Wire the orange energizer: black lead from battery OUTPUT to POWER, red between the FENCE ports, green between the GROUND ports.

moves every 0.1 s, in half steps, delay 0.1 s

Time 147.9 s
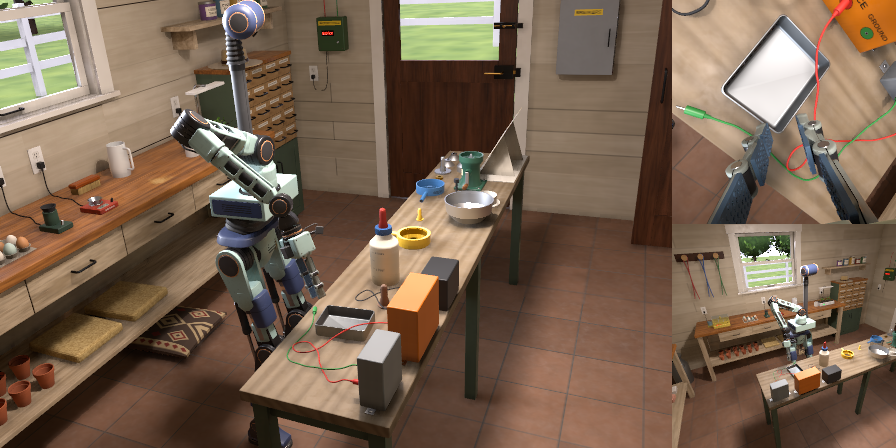C524 R468732665529594482558468425032e383614703

R491518539527474500500e466562490
R494518533526476501500e478560486
R497518527523478501500
R498518521519482499500
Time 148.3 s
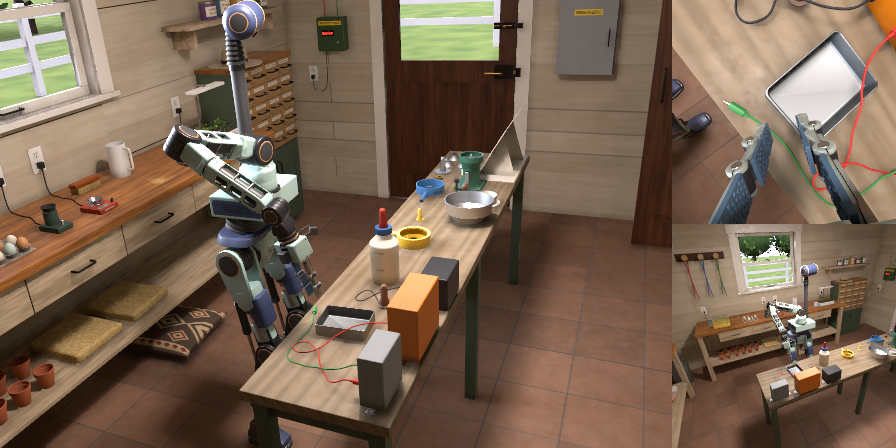C524 R467736673529595506572482433032e377626700

R500516517514486500500
R500508510510492500500
hold
R498502501500500500500
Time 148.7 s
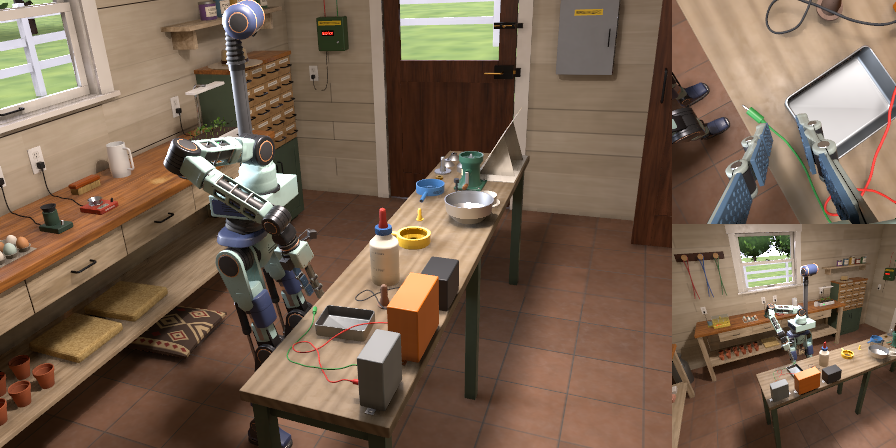C524 R466739676529594518577488438032e377632699

hold
R500500500
R495504503497500500500
R486510512493500500500
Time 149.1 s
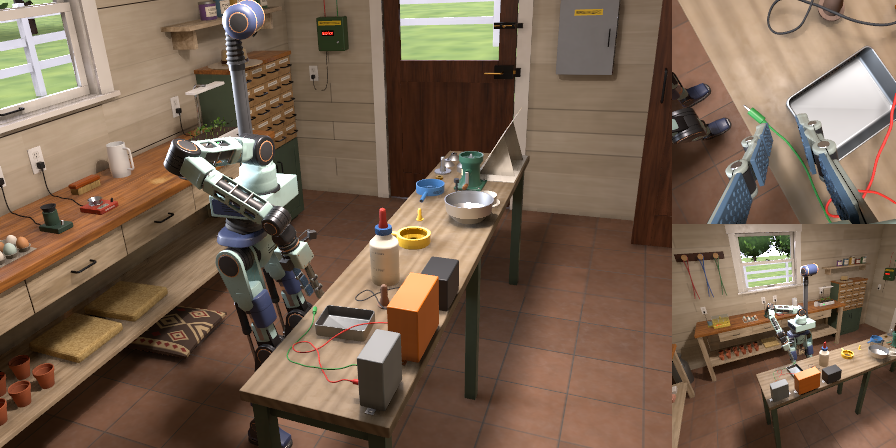C524 R466739676529594518577488438032e377632699

R482516520491494501500
R486522525490484503500
R492528523495476503500
R497530524505470504500
